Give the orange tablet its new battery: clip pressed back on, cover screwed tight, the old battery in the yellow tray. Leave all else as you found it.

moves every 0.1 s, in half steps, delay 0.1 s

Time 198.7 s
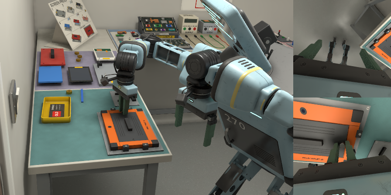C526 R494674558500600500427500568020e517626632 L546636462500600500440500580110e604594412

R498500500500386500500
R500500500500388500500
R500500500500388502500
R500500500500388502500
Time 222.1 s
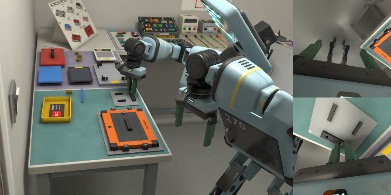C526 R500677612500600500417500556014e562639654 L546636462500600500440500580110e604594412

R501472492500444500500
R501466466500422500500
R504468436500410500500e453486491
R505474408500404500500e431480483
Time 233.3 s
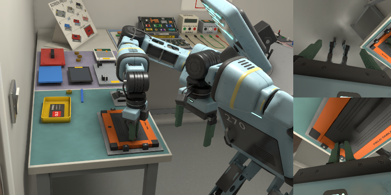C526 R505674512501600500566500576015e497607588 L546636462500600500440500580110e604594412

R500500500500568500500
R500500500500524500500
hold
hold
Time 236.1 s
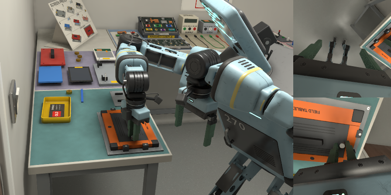C526 R505674513500600499573499432021e495616589 L546636462500600500440500580110e604594412

R500500500500402500490
R500500500500482500500
R500500500500568500500e500502502
R500500500500606500500
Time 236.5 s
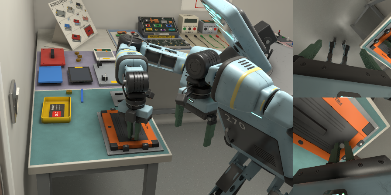C526 R505674512500600500583499444015e495617589 L546636462500600500440500580110e604594412

R500500500500612500495
R500500500502612498500e500496500
R500500500502612498500
R500500500502612500500
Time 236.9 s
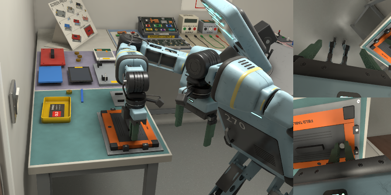C526 R505674512500600500502500400015e495615589 L546636462500600500440500580110e604594412

R500500500500612500500e502492502
R500500500500612498500
R500500500500612498500e500500498
R500500500502612500500
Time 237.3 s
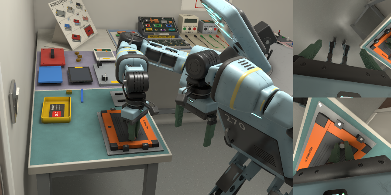C526 R505674512500600499434500425015e495614589 L546636462500600500440500580110e604594412

R500500500502614498500
R500500500500614498500e502494500
R500500500500612500500
R500500500502612498500e500496498
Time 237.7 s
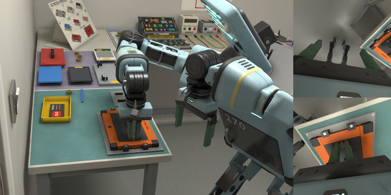C526 R505674512500600499400500502015e496612589 L546637462500600500440500580110e604595412

R500500500500612498500
R500500500500612500500
R500500500500612500500e502492502
R500500500502612498500
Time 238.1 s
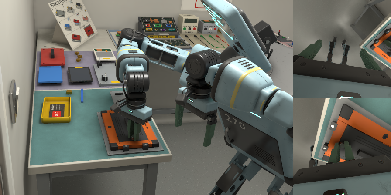C526 R505674512500600499435500576015e496610589 L546636462500600500440500580110e604594412

R500500500502612498500e500496500
R500500500500614500500
R500500500500616500500
R500500500500616498500e502494502
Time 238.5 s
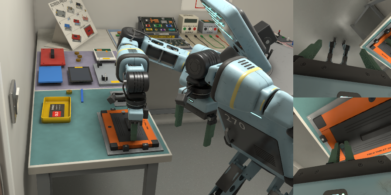C526 R505674512500600500516500599015e496608588 L546636462500600500440500580110e604594412

R500500502500618498500
R500500502500610500500
R500500500502568500500
R500500500502524500500
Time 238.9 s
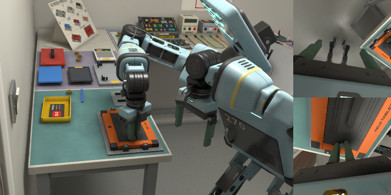C526 R505674512500600499578500562015e497606588 L546636462500600500440500580110e604594412

hold
R500500502500500500500
Re498510502
hold
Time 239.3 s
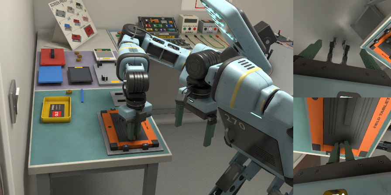C526 R505674512500600500579500561015e497607588 L546636462500600500440500580110e604594412

hold
R500500500500450500510
R500500500500400500506
R500500500500384500500e496514502
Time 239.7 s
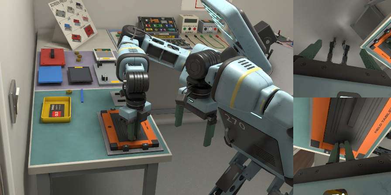C526 R505674513500600500552500585025e497607588 L546636462500600500440500580110e604594412

R500500500498382500500
R498502502498384500500
R500500500500386502500e498508502
R500500500500388502500
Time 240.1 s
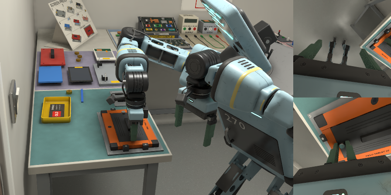C526 R505674513500600500467500594021e496610589 L546637462500600500440500580110e604594412

R500500500500388500500
R500500500498388500500e498512500
R500500500498388502500
R500500500500388502500
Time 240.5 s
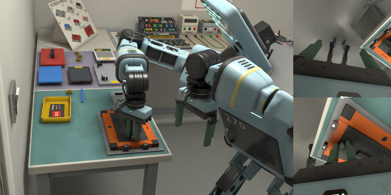C526 R505674513500600499407501538021e496612589 L546636462500600500440500580110e604594412

R500500500500388502500e498510498
R500500500500386500500
R500500500500386500500
R500500500500388502500e498508500
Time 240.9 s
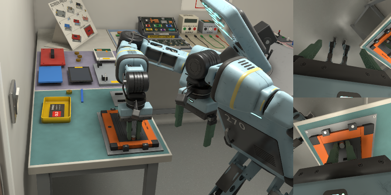C526 R505674513500600500411500454021e495613589 L546636462500600500440500580110e604594412

R500500500498388502500
R500500500500388500500e498510502
R500500500500388500500
R500502500500388500500
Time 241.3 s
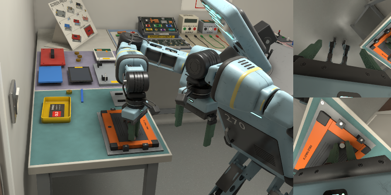C526 R505674513501600500476500403021e495615589 L546636462500600500440500580110e604594412

R500500500498388502500e500506502
R500500500498388502500
R500500500500388500500e498510502
R500498500500388500500
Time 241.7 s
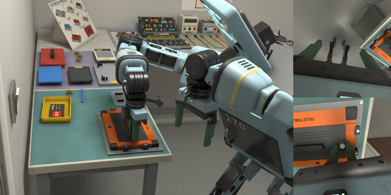C526 R505674513500600500557499418021e495616589 L546636462500600500440500580110e604594412

R500500500500388500500e498510500
R500500500498402502490
R500500500500482500500
R498500500500568500500e500498498
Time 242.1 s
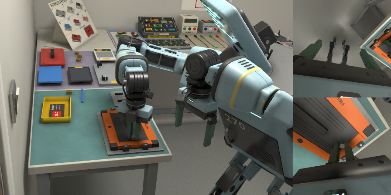C526 R505674513500600500592499461015e495617589 L546636462500600500440500580110e604594412

R498500500500606500500
R498500500500612500495
R498500500502614498500e500496498
R498500500502614498504
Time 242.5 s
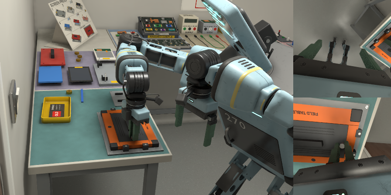C526 R505674512501600500533499406015e495616589 L546637462500600500440500580110e604594412

R498500500500612500500
R498500500500612500500e502492498
R498500502502612500500
R498500502502612500500e500498498
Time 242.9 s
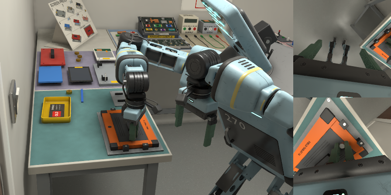C526 R505674512501600500451500413014e495614589 L546637462500600500440500580110e604594412

R498500502502614500500
R498500502500614500500
R498500502500612500500e502494500
R500500502502612498500
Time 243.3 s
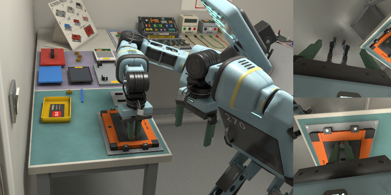C526 R505674512500600499402500480014e496613589 L546637462500600500440500580110e604594412

R500500502502612498500e500496498
R500500502502612498500
R500500502500612498500
R500500502500612498500e502494498
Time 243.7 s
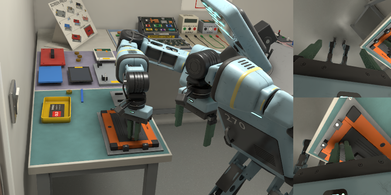C526 R505674512500600499421500561014e496611589 L546636462500600500440500580110e604594412

R500500502502612498500
R500500502500614498500e502494498
R500500502500614500500
R500500502500614500500e502494498
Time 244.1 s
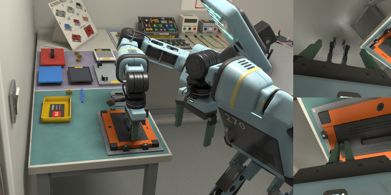C526 R505674512500600499495501600014e496609589 L546636462500600500440500580110e604594412

R500500502502616498500
R500500502502618498500
R500500500502610500500e502490498
R500500500500568500500
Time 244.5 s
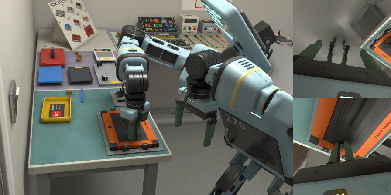C526 R505674513500600500572500569014e497607588 L546636462500600500440500580110e604594412

R500500500500524500500
hold
hold
R500500500500450500510
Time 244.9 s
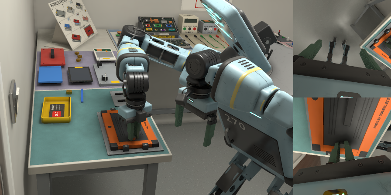C526 R505674513500600500579500561014e497607588 L546636462500600500440500580110e604594412

R500500500500400500506e498508502
R500500500500384500500
R500500500498382500500e498510504
R500500500498384502500
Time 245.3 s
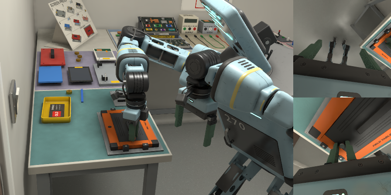C526 R505674512501600499510500600020e496609589 L546636462500600500440500580110e604594412

R500500500500386502500e496514500
R500500500500388502500
R500502500500388500500
R500500500500388500500e498508500
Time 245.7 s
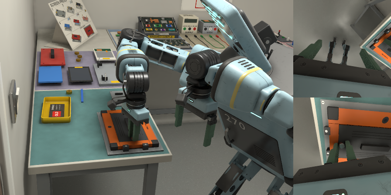C526 R505674513500600500431501573020e496610589 L546636462500600500440500580110e604594412

R500500500500388500500
R500500500500388500500e498508502
R500500500498388502500
R500500500498388502500e498512500
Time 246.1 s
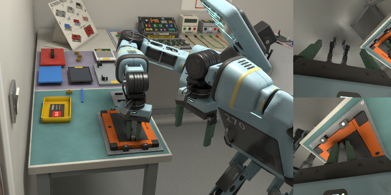C526 R505674513500600499401500485020e496612589 L546636462500600500440500580110e604594412

R500500500500386502500
R498500500500388500500
R500500500500388500500e498510500
R500500500500388502500
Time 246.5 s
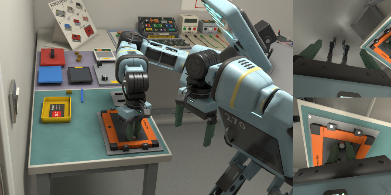C526 R505674512501600500438500422020e495614589 L546637462500600500440500580110e604594412

R500500500498388502500
R500498500498388500500e500506502
R500500500500388500500
R500502500500388502500e498510498
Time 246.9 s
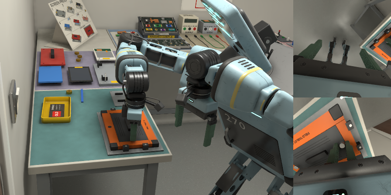C526 R505674513501600500518500402020e495615589 L546637462500600500440500580110e604594412

R500500500500386502500
R500500502500388500500e500506504
R500500500498388500500
R500500500498404500480e498512500
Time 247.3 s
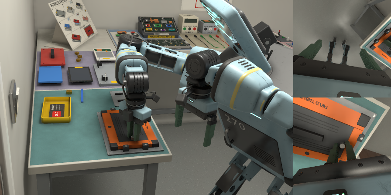C526 R505674513501600500586499449020e495617589 L546637462500600500440500580110e604595412

R500498498500482500500
R500502500500566500500
R498502500500604500500e502494502
R498502500502614498500
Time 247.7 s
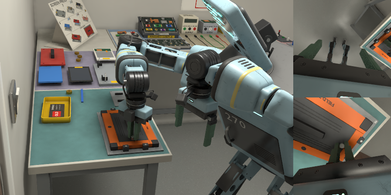C526 R505674512500600499570499429014e495616589 L546637462500600500440500580110e604594412

R498502500502614498500e500496500
R498502500500612500500
R498502500500612500500e502494502
R498502502502612500500
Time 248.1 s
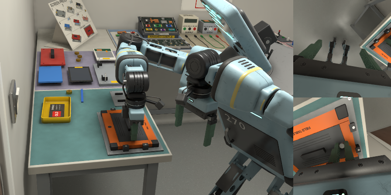C526 R505674512501600499493499400014e495615589 L546637462500600500440500580110e604595412

R498502502502612500500e500498502
R498502502500612500500
R500502502500612500500
R500502502502612498500e500498498
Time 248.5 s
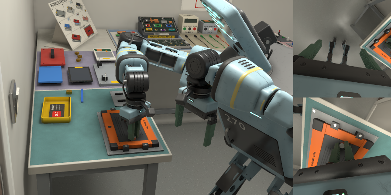C526 R505674512500600499420500440014e495613589 L546636462500600500440500580110e604594412

R500502502502612498500
R500502502502612498500
R500502502502612498500e502490500
R500502502502612498500
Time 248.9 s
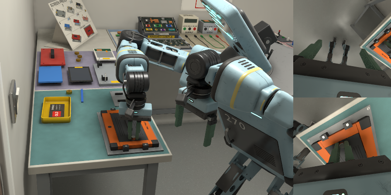C526 R505674512500600499402500520014e496612589 L546637462500600500440500580110e604594412

R500502502500612498500e502494500
R500502502500612498500
R500502502500612498500e502494500
R500502502500612498500
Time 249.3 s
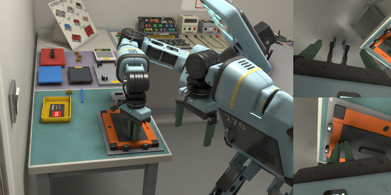C526 R505674512500600499451500587014e496610589 L546636462500600500440500580110e604595412

R500502502500612498500e500498498
R500502502500612498500
R500502502500612498500
R500502502502606498500e502492498
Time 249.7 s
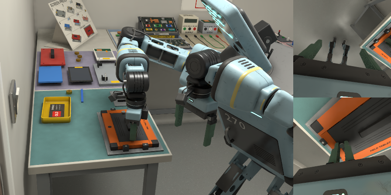C526 R505674512500600499533501595014e497608589 L546636462500600500440500580110e604594412

R500500500500496500500
hold
hold
hold
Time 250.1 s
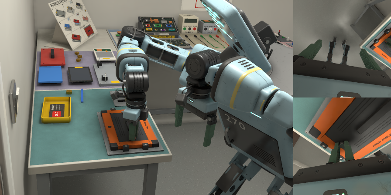C526 R505674512500600500531500595014e497608588 L546636462500600500440500580110e604594412

hold
R500500500500498500510
hold
hold
hold
